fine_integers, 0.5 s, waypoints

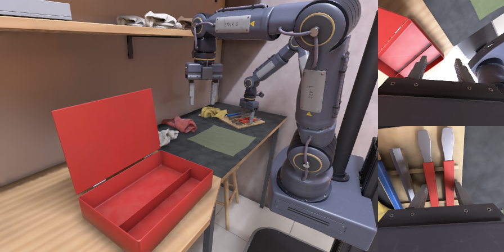R 432 -363 30, 0 0 -100, -90 44 0, 57. L 399 250 283, 1 0 -100, -71 -71 -1, 60. Base. Camera 57 845 471, 51 -77 -38, -83 -56 2
43202,-36272,3022,16653,-26631,31,5738,39903,24950,28291,-28978,12014,-65,5962,0,0,0

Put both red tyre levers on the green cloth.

43174,-36236,3108,16637,-26582,0,5141,39902,24996,28284,-28979,12014,-69,5962,23,-67,0
